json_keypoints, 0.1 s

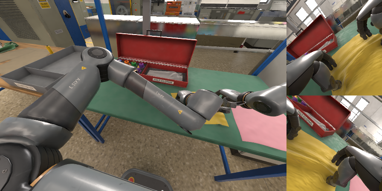R 534 -275 22, 14 4 -99, 98 14 15, 44, tips 16 14 124, 26 75 125, 6 75 125, -13 40 67. L 479 -105 21, 14 1 -99, -97 -19 -14, 43, tips 16 -16 123, 26 -75 124, 6 -75 124, -13 -41 67. Base. Head 14 46. Camera 126 20 417, 68 17 -71, 25 -97 0
{"right": {"points": [516.3, -279.2, 140.7, 502.1, -279.5, 17.3, 565.1, -270.4, 26.8], "thumb": [16.5, 13.9, 124.1], "index": [26.0, 74.6, 125.0], "middle": [5.6, 75.0, 124.7], "ring": [-13.1, 40.4, 66.6]}, "left": {"points": [462.1, -106.7, 139.7, 448.7, -111.2, 16.5, 509.8, -99.4, 25.4], "thumb": [16.3, -15.5, 123.4], "index": [26.1, -75.2, 124.3], "middle": [5.6, -74.8, 124.5], "ring": [-13.1, -40.5, 66.5]}, "base": [0.0, 0.0, 0.000], "head": [0.249, 0.798]}

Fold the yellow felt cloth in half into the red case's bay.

{"right": {"points": [524.4, -279.2, 138.6, 516.5, -278.7, 16.0, 567.4, -271.4, 23.8], "thumb": [17.5, 16.9, 124.1], "index": [26.1, 74.6, 125.0], "middle": [5.6, 74.7, 124.6], "ring": [-13.1, 40.3, 67.1]}, "left": {"points": [470.8, -105.9, 137.5, 459.1, -109.9, 14.4, 517.6, -98.4, 23.2], "thumb": [17.0, -18.6, 123.5], "index": [25.9, -75.3, 124.2], "middle": [5.6, -74.8, 124.4], "ring": [-13.2, -40.5, 66.6]}}
